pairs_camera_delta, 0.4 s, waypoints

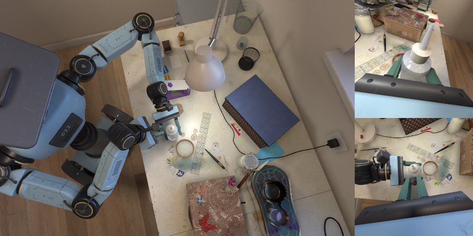R -71 50 900, 50 -4 86, 46 85 -23, 16. L -19 75 1019, 33 93 17, -93 35 -9, 53. Camera 1099, 0 -27 -96

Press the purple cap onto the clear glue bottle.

R: position x=+4 y=-2 z=-2 rotation rx=+0.0 ry=+0.1 rz=+0.0 grip=-16 | L: position x=-1 y=+2 z=+6 rotation rx=+0.0 ry=-0.1 rz=+0.0 grip=-6
